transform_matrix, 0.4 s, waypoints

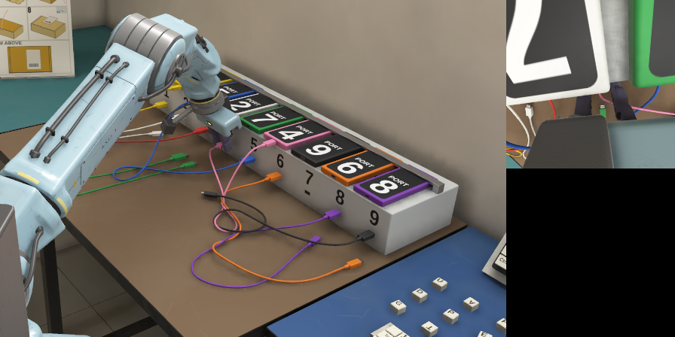R 740 -259 39, 21 -26 -94, -78 -63 0, 24. Base. Camera -579 -297 679, 88 -3 -47, 0 -100 6
matrix: 0.591 -0.778 0.212 0.740 -0.735 -0.628 -0.257 -0.259 0.333 -0.004 -0.943 0.039; gripper: 0.024
base: 0.000 0.000 0.000

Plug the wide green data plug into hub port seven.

matrix: 0.590 -0.778 0.215 0.736 -0.733 -0.628 -0.260 -0.249 0.337 -0.004 -0.941 0.051
